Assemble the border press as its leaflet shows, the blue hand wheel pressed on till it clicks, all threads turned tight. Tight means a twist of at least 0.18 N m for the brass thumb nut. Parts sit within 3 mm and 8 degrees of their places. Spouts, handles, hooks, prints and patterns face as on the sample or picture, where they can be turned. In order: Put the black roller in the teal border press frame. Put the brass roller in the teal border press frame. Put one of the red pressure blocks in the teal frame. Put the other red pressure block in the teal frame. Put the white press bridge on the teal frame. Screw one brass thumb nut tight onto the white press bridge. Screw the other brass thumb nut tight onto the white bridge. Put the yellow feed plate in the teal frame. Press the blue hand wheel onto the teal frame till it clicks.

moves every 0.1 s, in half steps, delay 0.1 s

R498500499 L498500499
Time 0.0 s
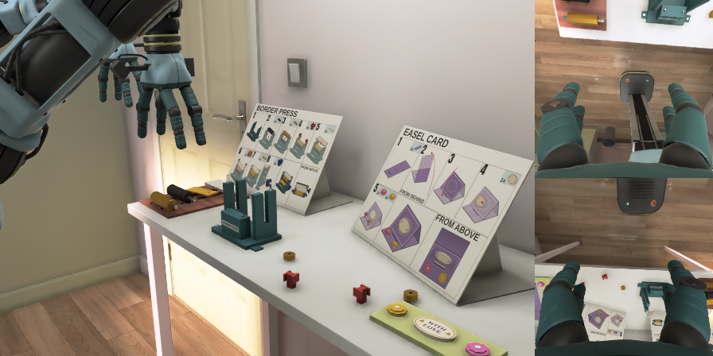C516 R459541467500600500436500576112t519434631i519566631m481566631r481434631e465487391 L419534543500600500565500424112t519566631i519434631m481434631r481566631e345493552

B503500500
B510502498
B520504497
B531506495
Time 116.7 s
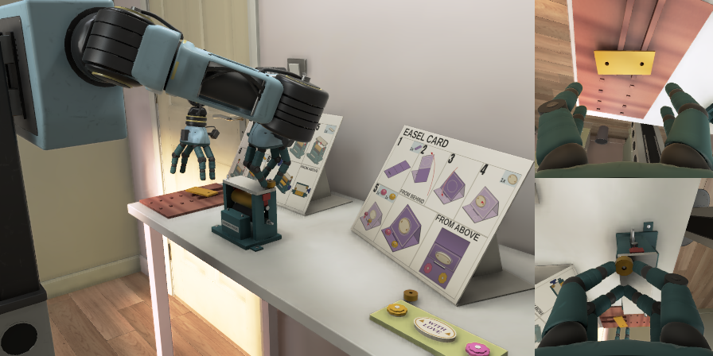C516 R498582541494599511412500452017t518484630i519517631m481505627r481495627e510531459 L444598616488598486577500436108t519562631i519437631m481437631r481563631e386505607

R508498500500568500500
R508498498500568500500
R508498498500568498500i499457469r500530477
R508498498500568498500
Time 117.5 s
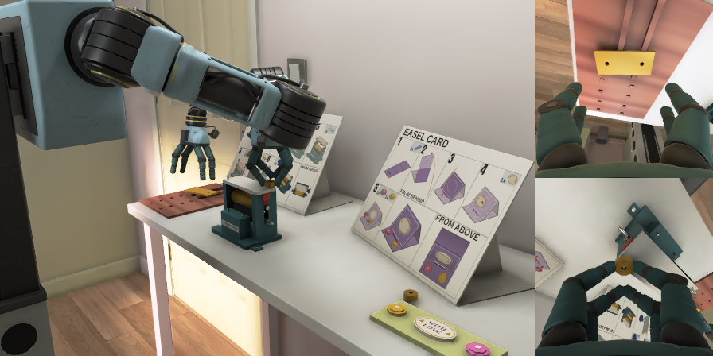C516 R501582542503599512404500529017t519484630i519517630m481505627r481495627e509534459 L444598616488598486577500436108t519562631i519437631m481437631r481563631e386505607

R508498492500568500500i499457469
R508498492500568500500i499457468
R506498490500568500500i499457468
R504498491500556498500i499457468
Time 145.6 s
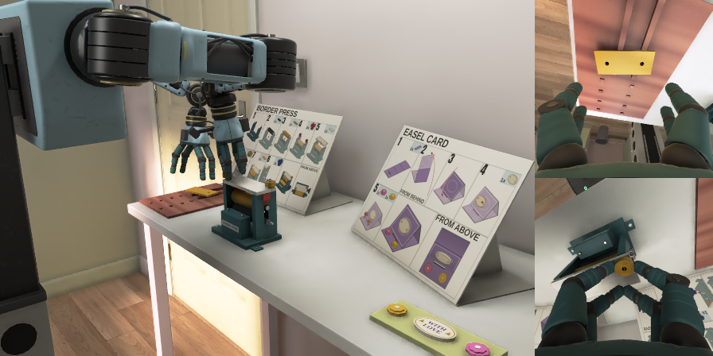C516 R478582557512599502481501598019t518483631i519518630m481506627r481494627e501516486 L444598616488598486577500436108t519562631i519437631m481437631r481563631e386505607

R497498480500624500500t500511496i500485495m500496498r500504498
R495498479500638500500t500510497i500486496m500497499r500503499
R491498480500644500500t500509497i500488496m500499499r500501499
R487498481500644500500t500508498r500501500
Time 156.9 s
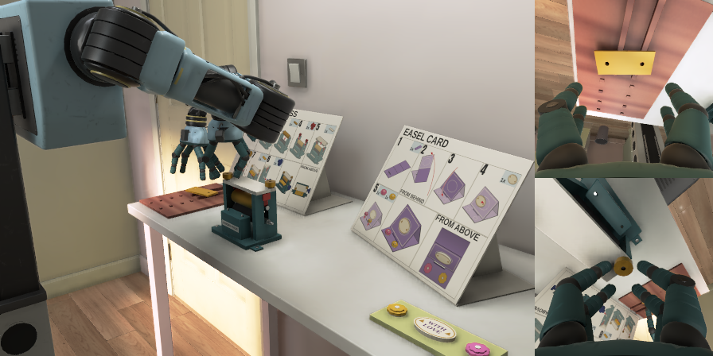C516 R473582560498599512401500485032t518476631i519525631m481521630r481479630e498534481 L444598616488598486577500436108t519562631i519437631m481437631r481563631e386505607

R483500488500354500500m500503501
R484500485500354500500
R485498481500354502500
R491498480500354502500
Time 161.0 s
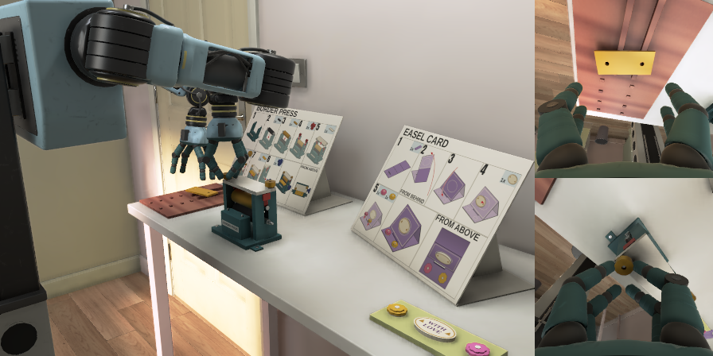C516 R473582552498599488598500482020t518482631i519518631m481509628r481489628e500522486 L444598616488598486577500436108t519562631i519437631m481437631r481563631e386505607

R484500510500652498500t500507498i500490497m500501500r500500501
R487498514500652500500t500506498i500491497m500503501r500498501
R491498515500652500500t500505498i500493498r500496501
R496498516500650500500t500504499m500503502r500496501e497526488
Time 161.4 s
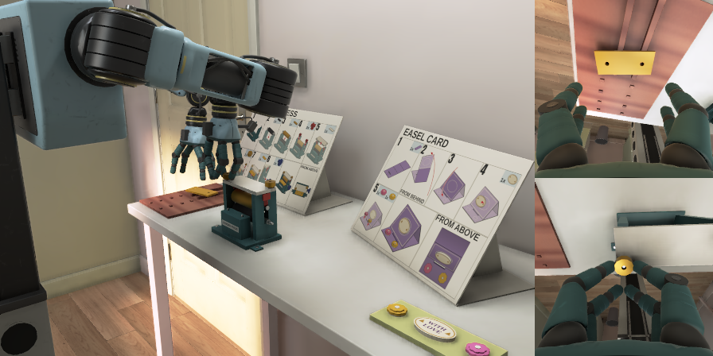C516 R470582555489599495539500408020t518482631i519518631m481509628r481490629e500527483 L444598616488598486577500436108t519562631i519437631m481437631r481563631e386505607

R500498516500650500500i500494498m500503501
R504500517500652498500t500507498i500491497m500499500r500501500
R508500516500652498500m500498499r500503499
R512498514500652500500
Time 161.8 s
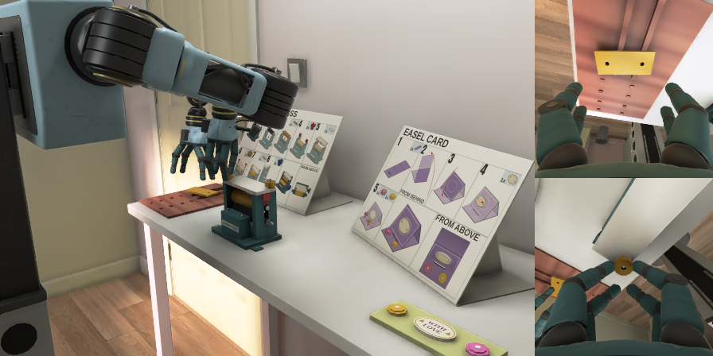C516 R470582558489599505455500411020t518482631i519518631m481511629r481488629e499530482 L444598616488598486577500436108t519562631i519437631m481437631r481563631e386505607

R515498511500652500500r500501499
R518498506500652500500
R521498501500652500500t500506498i500492497m500501500r500499500
R522498497500652500500i500492498r500498501
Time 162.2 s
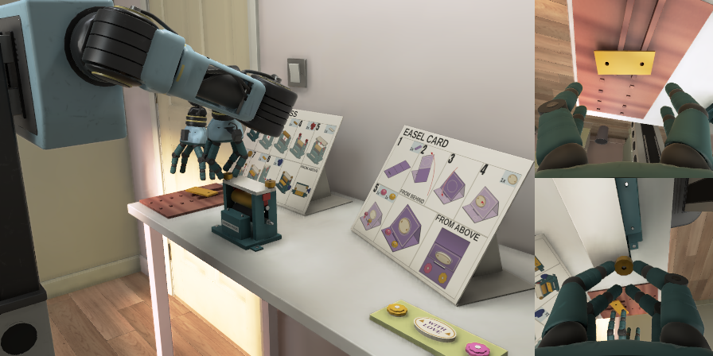C516 R473582560496599511406500466020t518482631i519518631m481509629r481490628e499533481 L444598616488598486577500436108t519562631i519437631m481437631r481563631e386505607

R521498493500650500500r500499501e481526505
R518498489500638500500i500490497m500499500r500501500
R514498488500618498500i500489497
R508498490500578498500
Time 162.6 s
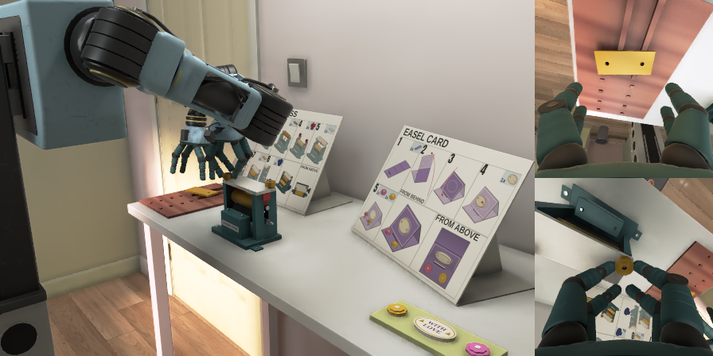C516 R476582560505599510413500549020t518483631i519519631m481510629r481489629e496537481 L444598616488598486577500436108t519562631i519437631m481437631r481563631e386505607

Ri500490497
R501498496500514500500
Ri500492497m500502500r500499500
Rt501505499m500502501r500498501
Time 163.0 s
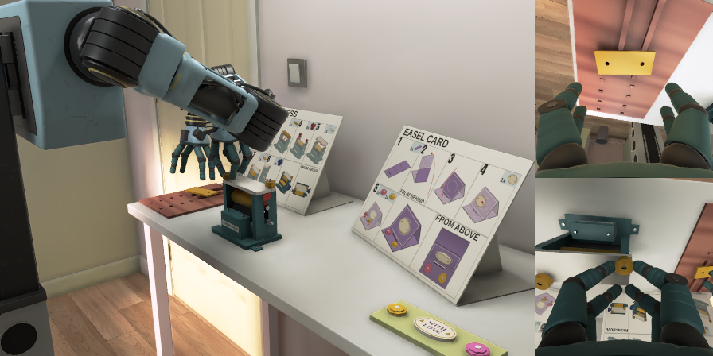C516 R477582559509599508434500576020t518482631i519519631m481509629r481490629e494538482 L444598616488598486577500436108t519562631i519437631m481437631r481563631e386505607

Rt501504499i500493498m500502501
R500498498500494500500t500502499i500496499m500501500r500499500
R498498499502484500500t499500500i500500501m500499499r500501499
R494498500502456500500t499498500i500502500m500501500r500499500
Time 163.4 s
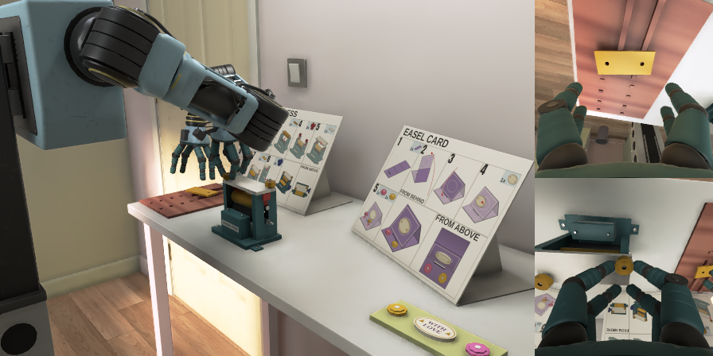C516 R477582559509599508434500575021t519482631i519519632m481511629r481489629e495538482 L444598616488598486577500436108t519562631i519437631m481437631r481563631e386505607

R488498503500416500500t500496500i500504500m500503500r500496500
R485500506500384500500t500494499i500506499m500509501r500492501
R483500504500364500500i500504499m500510501r500491501
R482498501500358500500t500498500i500501500m500509502r500492502
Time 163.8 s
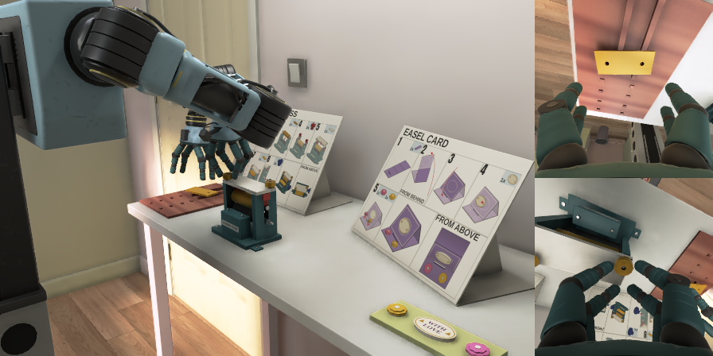C516 R475582560505599511407500536031t518477631i519524631m481515629r481484629e497535481 L444598616488598486577500436108t519562631i519437631m481437631r481563631e386505607

R478498495500354500500m500506501r500494501
R479498491500354502500i500499500m500504501r500496501
R481498488500354502500
R484498485500354502500
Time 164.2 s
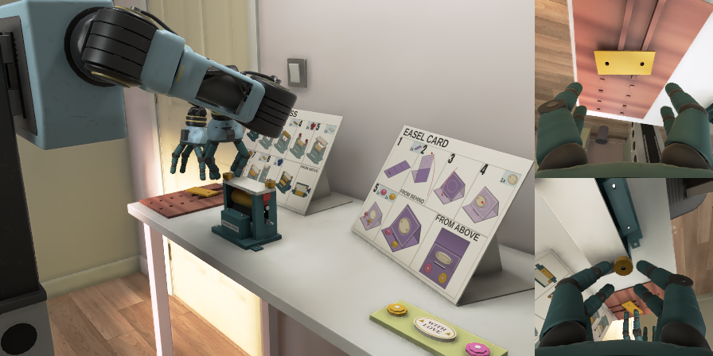C516 R472582560496599511407500464032t518476631i519524631m481522631r481478631e499532481 L444598616488598486577500436108t519562631i519437631m481437631r481563631e386505607

R487498481502354500500
R490498478502354500500
R494498477502354500500
R499498478500354500500
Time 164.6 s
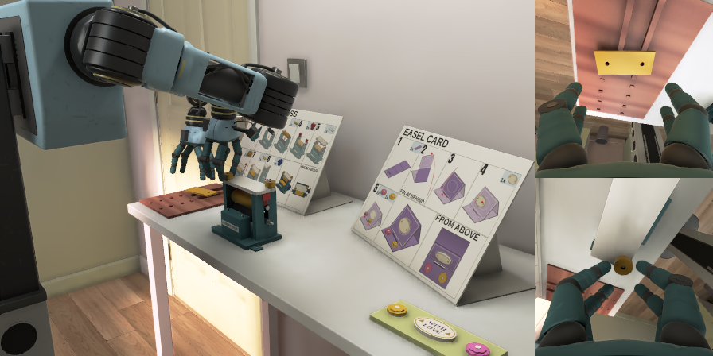C516 R470582558489599505465501406032t518476631i519524631m481523631r481477631e500529482 L444598616488598486577500436108t519562631i519437631m481437631r481563631e386505607

R502498477500354500500e496486516
R507498478500354500500
R511500479500354500500
R514498482500354500500
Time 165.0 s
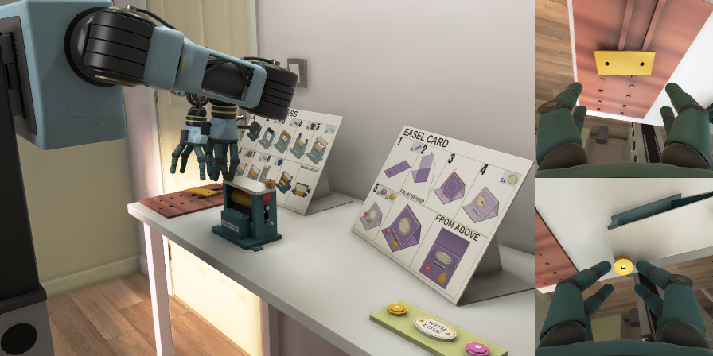C516 R470582554490599495546500411032t518476631i519524631m481523631r481477631e500526484 L444598616488598486577500436108t519562631i519437631m481437631r481563631e386505607

R517498485500356500500
R518498489500356500500
R519500495500354500500
R520500499500354500500
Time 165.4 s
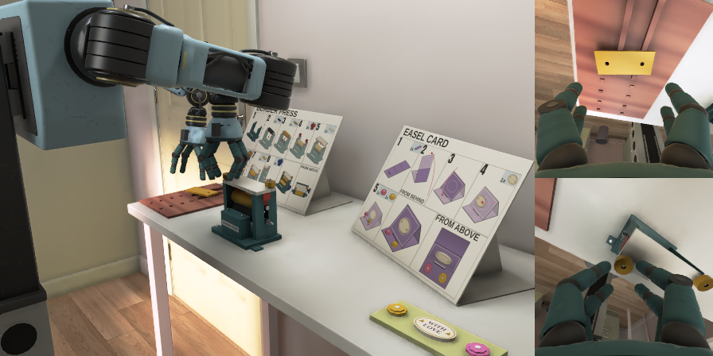C516 R473582552498599489599500485032t518476631i519524631m481523631r481477631e500521486 L444598616488598486577500436108t519562631i519437631m481437631r481563631e386505607

R519498503500354500500
R518498506500354500500
R515498509500354500500
R512498514500354500500t500512500i500489500m500489500r500511500
